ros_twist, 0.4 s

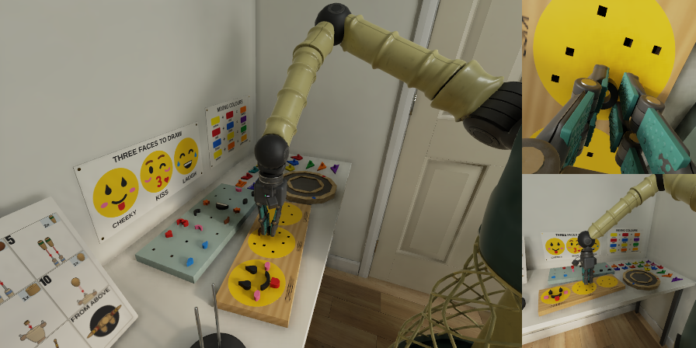R 625 -305 57, 0 0 -100, 90 -43 0, 13. Base. Camera 751 277 510, -15 -89 -43, -99 16 0

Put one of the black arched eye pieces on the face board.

twist: {linear: {x: 0.000, y: 0.000, z: -0.018}, angular: {x: 0.00, y: 0.00, z: 0.00}}
gripper: {position: 0.008}
cmd_vel: {linear: {x: 0.000, y: 0.000}, angular: {z: 0.000}}
